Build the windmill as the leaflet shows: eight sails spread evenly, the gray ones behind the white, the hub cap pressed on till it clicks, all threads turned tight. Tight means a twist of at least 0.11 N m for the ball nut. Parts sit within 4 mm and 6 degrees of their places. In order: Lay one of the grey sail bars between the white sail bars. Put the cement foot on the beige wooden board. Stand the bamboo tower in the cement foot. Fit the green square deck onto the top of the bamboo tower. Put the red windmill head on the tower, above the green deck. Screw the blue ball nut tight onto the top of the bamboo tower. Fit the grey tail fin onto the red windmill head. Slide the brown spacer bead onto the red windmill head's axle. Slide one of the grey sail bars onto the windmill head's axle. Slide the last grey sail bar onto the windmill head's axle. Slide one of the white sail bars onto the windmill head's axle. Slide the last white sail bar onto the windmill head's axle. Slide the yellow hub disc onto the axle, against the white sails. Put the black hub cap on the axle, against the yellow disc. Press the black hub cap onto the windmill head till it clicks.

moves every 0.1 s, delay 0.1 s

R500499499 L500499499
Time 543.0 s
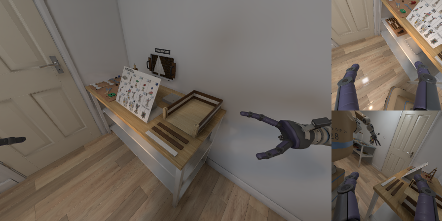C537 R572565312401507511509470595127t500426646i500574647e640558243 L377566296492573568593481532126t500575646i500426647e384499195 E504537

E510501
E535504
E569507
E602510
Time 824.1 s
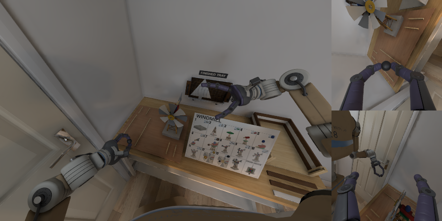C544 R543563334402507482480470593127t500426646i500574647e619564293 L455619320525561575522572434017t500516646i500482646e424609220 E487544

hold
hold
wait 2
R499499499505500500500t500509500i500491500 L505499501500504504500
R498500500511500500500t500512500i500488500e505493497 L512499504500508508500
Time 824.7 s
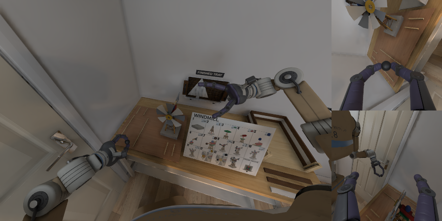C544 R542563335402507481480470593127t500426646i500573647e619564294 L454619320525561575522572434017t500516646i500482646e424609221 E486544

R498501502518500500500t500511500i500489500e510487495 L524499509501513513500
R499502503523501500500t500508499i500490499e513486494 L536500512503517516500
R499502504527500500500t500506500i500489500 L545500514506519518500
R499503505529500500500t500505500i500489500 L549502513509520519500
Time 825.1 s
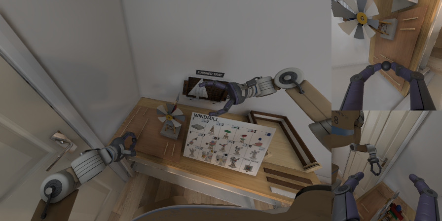C544 R542564336402512484480446581102t500440646i500558647e623559292 L466619325527564572494575435017t500516646i500482646e420607232 E486544

R498503507530500500500t500506500i500488500 L548503512512521519500
R499504508530499499500t500507500i500489500 L543503511514521517500
R499504509530498498500t500508500i500489500 L537502509515522515500
R500505509529498498500t500508500i500488500 L531502508516523515500
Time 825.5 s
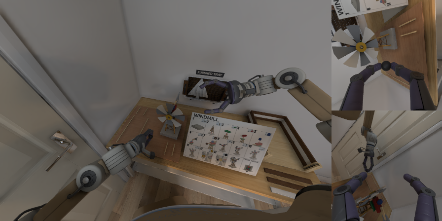C544 R542566340402519489478416550081t500448646i500545647e624556292 L486620330532560574456578456017t500516646i500482646e413599248 E486544

R499505510529498498500t500508500i500488500 L524501508515523514500
R499505511530498498500t500508500i500488500 L519500509514525513500
R500505512530497498500t500508500i500495500 L514500510511526512500t500489496i500515495
R500506513529496497500t500510500i500495500 L509499511509527511500e492479523
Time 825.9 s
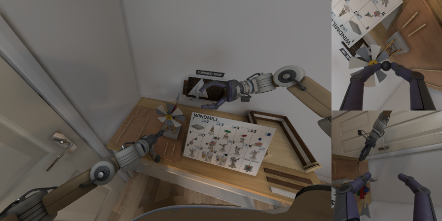C544 R542569346403525495475404511057t500458646i500531647e624553293 L496621334545552572431572491017t500516646i500482646e411593256 E486544

R500506513529496497500t500512500 L506499513506526509500e493475526
R500507514530496496500t500502500i500494499 L504499514504525507500
R500508515530495496500t500508498i500485496 L504498513501518504500
R500507515529495496500t500503499i500496499 L504497512500511502500
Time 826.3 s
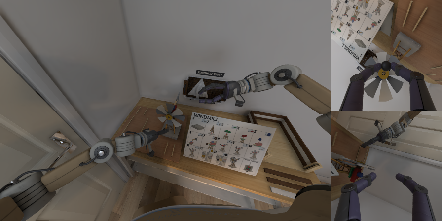C544 R543573352405530500471409469043t500467646i500527646e622551296 L499622340562553558425562523017t500516646i500482646e410584266 E486544

R500507515528495495500t500509498i500493498 L505497514
R501508515528494495500t500501501i500508502 L505498514
R501508516529494494500 L504498509
R500508516529494494500
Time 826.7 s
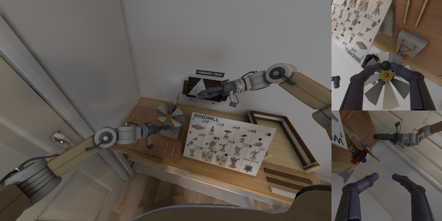C544 R543577360406535505471431434033t500473645i500523646e619549299 L502621346565554553426562527017t500516646i500482646e414581270 E486544

R500508517529493494500
R500509517528492493500
R499509517528492493500
R500509517528492493500
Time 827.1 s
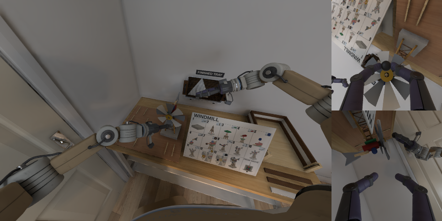C544 R544581368409540511475466409039t500472646i500527647e616547303 L502621346565554553426562527017t500516646i500482646e415581270 E486544

R500510517528492492500
R499510516527492492500
R498510516527491492500
R498510516527490491500
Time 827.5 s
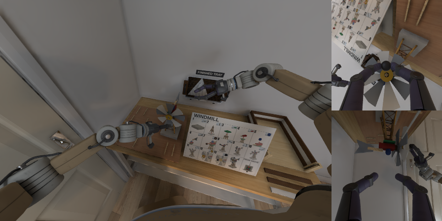C544 R544586375412544516485506401040t500472646i500528647e611545306 L502621346565554554426562527017t500516646i500482646e415581270 E486544

R498510515527490491500
R497510514526490491500
R497510513526490491500
R495510511526490490500
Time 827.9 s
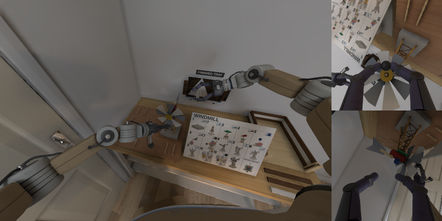C544 R543592383415548520504544410040t500472646i500528647e607544310 L502621346565554554426562527017t500516646i500482646e415581270 E486544

R494510509526489490500
R492510508526488490500
R490510505525488490500
R487511503525488490500
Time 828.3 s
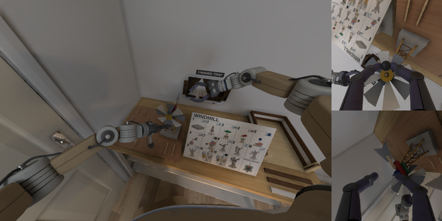C544 R541597387418552525525571434040t500472646i500528647e603544312 L502621346565554554426562527017t500516646i500482646e415581270 E486544

R484512499525488491500
R479514497524488491500
R474514497522491494500
R471515498518494497500
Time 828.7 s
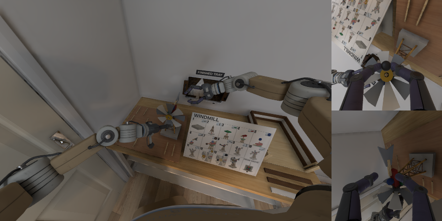C544 R534603388420553529544584468040t500472646i500528647e602547312 L502621346565554554426562527017t500516646i500482646e415581270 E486544

R475513500511497499500
R480509502
R489504502
hold
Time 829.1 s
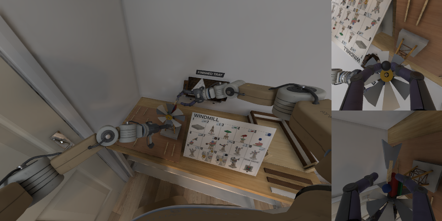C544 R524608389420550532547586481040t500472646i500528647e597551313 L502621346565554554426562527017t500516646i500482646e415581270 E486544

hold
hold
hold
hold
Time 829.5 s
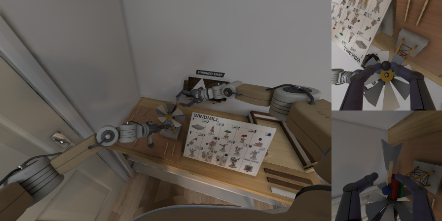C544 R524608389420550532546587481040t500472646i500528647e597551313 L502621346565554554426562527017t500516646i500482646e415581270 E486544

R498497497 L498498499
R498496497
hold
L499499498
hold
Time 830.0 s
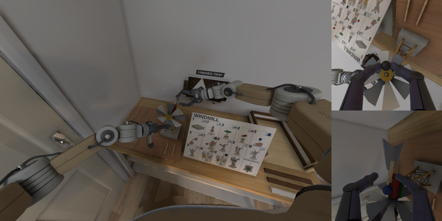C544 R524608389420550532546587481040t500472646i500528647e598551313 L502621346565554554426562527017t500516646i500482646e415581270 E486544

hold
R495500499 L500495505499501501500
R491503500 L500491512498501501500
R488505502501501500500 L500489517497501501500
R487506502 L500491516497501501500
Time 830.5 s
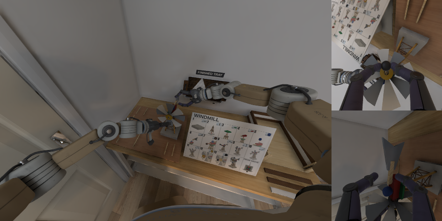C544 R521609390420550533546587481040t500472646i500528647e595552314 L502619350565556551426562526017t500516646i500482646e418577273 E486544

R487505501 L502493513
R488505500 L503496510
R490502497 L503498508
R493500494 L503499507
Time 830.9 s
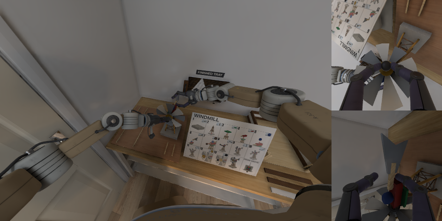C544 R517612391420550533546587481040t500472646i500528647e591554315 L503618356565557550426562526017t500516646i500482646e422573277 E486544

hold
L500498500
hold
hold
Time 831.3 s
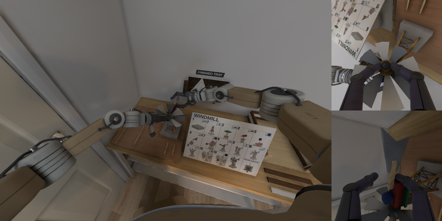C544 R516612390420550533546587481040t500472646i500528647e591554315 L504618357565558550425562526017t500516646i500482646e424572278 E486544

Lt500495498i500508498
Lt500501500i500501500
Lt500502500i500498500
Lt500504500i500496500
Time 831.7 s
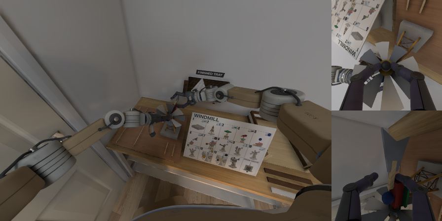C544 R516612390420550533546587481040t500472646i500528647e591554315 L504618357565557550425562526020t500517646i500480647e424572278 E486544

Lt500504500i500496500
hold
Lt500503500i500499500
hold
Lt500502500
hold
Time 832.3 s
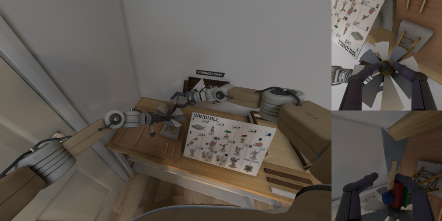C544 R516612390420550533546587481040t500472646i500528647e591554315 L504618357565557550425562526029t500523646i500477647e424572277 E486544

L498498495
L495498488
L495496483
L499493482
R499498497 L505491488
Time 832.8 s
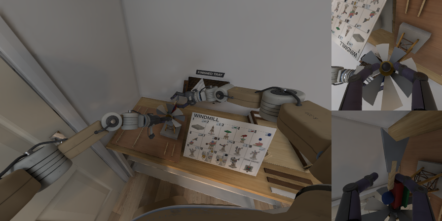C544 R516612390420550533546587481040t500472646i500528647e592554315 L503617353565557550425561526030t500523646i500477647e419575275 E486544

L510490496
R499499496 L510492502
R498499494 L505495504
R496498492 L502497505
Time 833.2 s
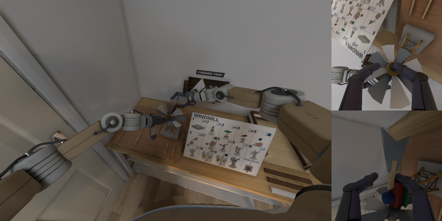C544 R516612390420550534546587481040t500472646i500528647e592554315 L506615351565558550425561526030t500523646i500477647e422574276 E486544

R494498490 L502497506
R493499489 L503496506
R492499487 L504496508
R492500486498500501500 L504497508
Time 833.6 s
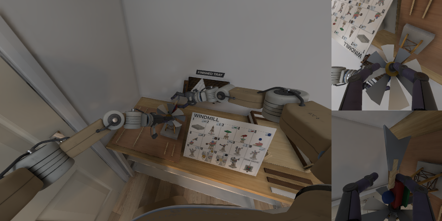C544 R516612389421550535547587483041t500472646i500529647e594554314 L507615353564559549425561525030t500524645i500477647e423572277 E486544

R490500484 L504495509
R489500483 L505495509t500501502
R488501484i500497500 Lt500502503
Lt500503504
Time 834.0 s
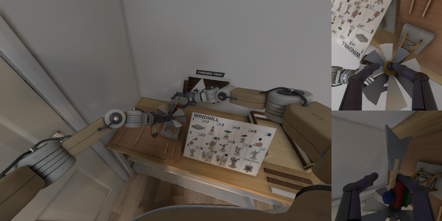C544 R517611389422550537547587484043t500472646i500531647e595554314 L507616354563560549424561524027t500521644i500477647e424572278 E486544

Lt500504504
Ri500495499 Lt500505504
R499498498500500500500 L499498498500500500500t500506504
Ri500494499 Lt500507504
hold
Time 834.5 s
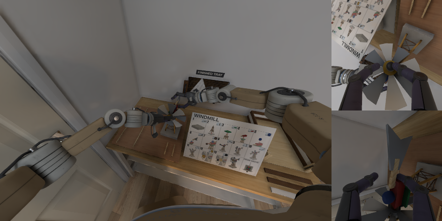C544 R517611389421550537549586487041t500472646i500529647e595554314 L506615353562561550424560522031t500524648i500477647e424572278 E486544

Lt500500499
hold
R499498499 L499499497t500497498
R500498500i500500501 L498498495t500497498
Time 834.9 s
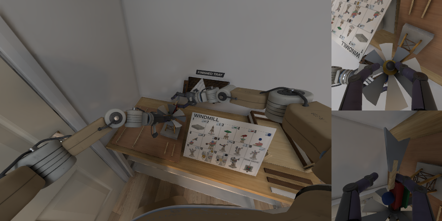C544 R517611389421550537548587485038t500472646i500526646e595554314 L506616354563560549424561523033t500527648i500477647e424572278 E486544

R501498500i500501500 L497498494t500497498
R501498501i500502500 L497498493
R501498501i500502500 L497499493
R500498501 L496499493
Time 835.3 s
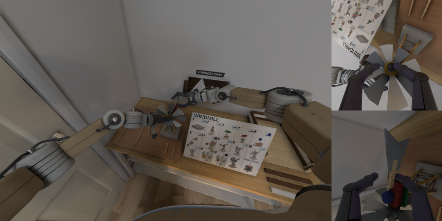C544 R517611390421550537547587484039t500472646i500527646e594554314 L506615352563560549424561524030t500524646i500477647e422573277 E486544

R504496499 L495496491t500500501
R510492496 L492491488
R518487492 L487485484
R526482489 L483480479
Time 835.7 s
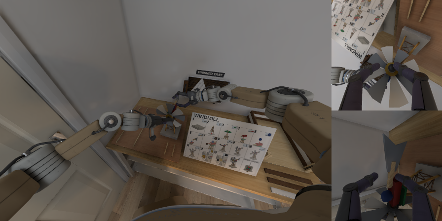C544 R519610390421550537548587484039t500472646i500527647e596553313 L504614349563560549424561523030t500524646i500477647e419574275 E486544

R530480488 L480476476
R531479487 L479475475
R532479487 L478475475
R531479488 L479476476
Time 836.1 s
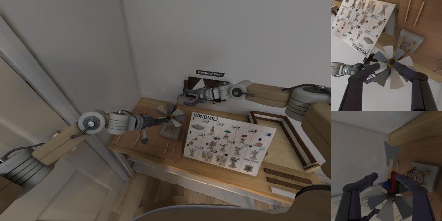C544 R533602385422550537548587484039t500472646i500527647e611547307 L495604339563560550424561523030t500524646i500477647e406573272 E486544

R527482490 L481478479
R520485492 L486482483
R512491494 L491489489
hold
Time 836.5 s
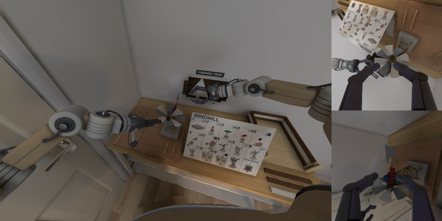C544 R544596382422550537548587485039t500472646i500527647e617543302 L489597332563560550424560524030t500524646i500477647e399571270 E486544

R500497498
hold
hold
hold
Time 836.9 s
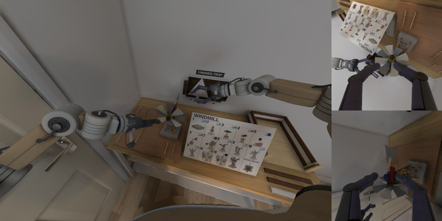C544 R544595382421550537548587484039t500472646i500527647e618543302 L488596331563560549424561524030t500524646i500477647e399571270 E486544

hold
L500498498
hold
L500498498
